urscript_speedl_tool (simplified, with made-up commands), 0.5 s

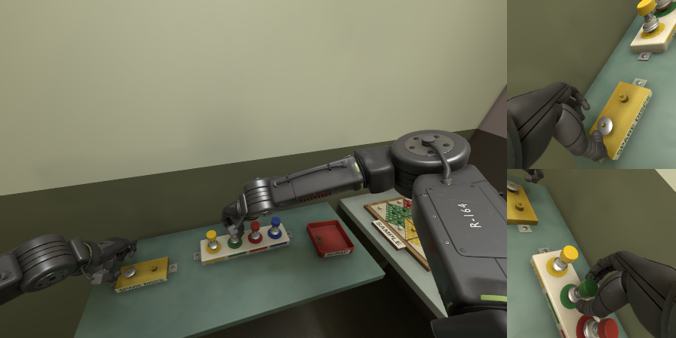R -54 470 376, 2 100 -2, -68 3 74, 33, tips 13 17 104, 20 62 105, 5 62 105, -9 34 53, -18 34 48. L -330 500 287, 0 100 0, -14 0 -99, 23, tips 13 -14 90, 14 -64 92, 5 -37 62, -8 -34 55, -18 -33 50. Base. Camera 1317, 0 56 83, 100 0 0

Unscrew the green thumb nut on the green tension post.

right: speedl(in_tool([0.000, 0.001, -0.001, 0.00, 0.02, 2.06]), a=5)
right: rq_move(150)
right: set_thumb([0.000, 0.000, 0.000])
right: set_index([0.000, 0.000, 0.000])
right: set_middle([0.000, 0.000, 0.000])
right: set_ring([0.000, 0.000, 0.000])
right: set_little([0.000, 0.000, 0.002])
left: speedl(in_tool([-0.001, 0.000, 0.000, 0.00, 0.00, 0.00]), a=5)
left: rq_move(180)
left: set_thumb([0.000, 0.000, 0.000])
left: set_index([0.000, 0.000, 0.000])
left: set_middle([0.000, 0.000, 0.000])
left: set_ring([0.000, 0.000, 0.000])
left: set_little([0.000, 0.000, 0.000])
set_base([0.000, 0.000, 0.000])
